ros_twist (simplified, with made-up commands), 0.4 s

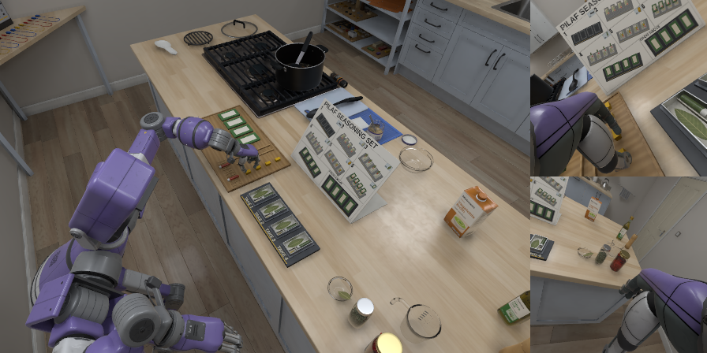R 414 -270 1170, 0 0 -100, 100 0 0, 96, tips 15 -12 123, 21 106 124, 4 106 125, -13 107 122. L 470 436 972, 1 1 -100, -87 -50 -2, 19, tips 15 -23 124, 15 -69 125, 6 -43 73, -10 -40 66. Base. Camera 539 -464 1953, 0 66 -75, 100 0 0

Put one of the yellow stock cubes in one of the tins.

right_twist: {linear: {x: 0.000, y: 0.000, z: 0.000}, angular: {x: 0.00, y: 0.00, z: 0.00}}
right_gripper: {position: 0.096}
right_thumb: {thumb_x: 0.000, thumb_y: 0.000, thumb_z: 0.000}
right_index: {index_x: 0.000, index_y: 0.000, index_z: 0.000}
right_middle: {middle_x: 0.000, middle_y: 0.000, middle_z: 0.000}
right_ring: {ring_x: 0.000, ring_y: 0.000, ring_z: 0.000}
left_twist: {linear: {x: -0.019, y: 0.030, z: -0.030}, angular: {x: -0.02, y: 0.01, z: 0.00}}
left_gripper: {position: 0.019}
left_thumb: {thumb_x: 0.000, thumb_y: 0.008, thumb_z: 0.004}
left_index: {index_x: 0.000, index_y: -0.014, index_z: 0.004}
left_middle: {middle_x: -0.001, middle_y: 0.000, middle_z: 0.007}
left_ring: {ring_x: 0.000, ring_y: 0.000, ring_z: 0.003}
cmd_vel: {linear: {x: 0.000, y: 0.000}, angular: {z: 0.000}}
